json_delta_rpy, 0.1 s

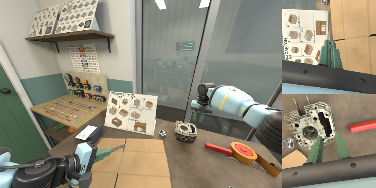R 655 -444 176, 1 1 -100, -52 -86 -1, 27. L 487 94 192, 62 -61 -50, -36 35 -87, 1. Base. Head -7 23. Camera 207 -13 570, 91 -12 -39, -13 -99 0

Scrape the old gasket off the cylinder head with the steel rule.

{"left": {"grip": 0.00}, "base": {"forward": -0.5, "left": 0.5, "turn_left": 0.0}}
